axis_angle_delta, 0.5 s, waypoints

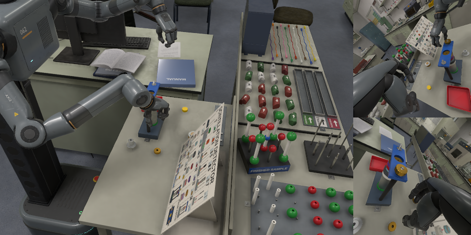R 580 -53 163, -1 0 -100, 50 87 -1, 43, tips 17 17 123, 26 76 125, 6 77 125, -13 40 66. L 546 292 312, 1 0 -100, -77 64 -1, 11, tips 17 -27 107, 26 -65 109, 6 -44 75, -13 -40 66. Base. Camera 814 -923 958, -13 74 -66, 98 18 2

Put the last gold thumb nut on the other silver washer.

right position: 0.8 -2.7 -12.9; rotation: 0.02 -0.02 1.00 25.5; thumb: 0.0 0.0 0.0; index: 0.0 0.0 0.0; middle: 0.0 0.0 0.0; ring: 0.0 0.0 -0.1
left position: 0.0 0.0 0.0; gripper: 1.2; thumb: 0.0 0.1 0.0; index: 0.0 0.0 0.0; middle: 0.0 0.0 -0.1; ring: 0.0 0.0 0.0
base: 0.0 0.0 0.0
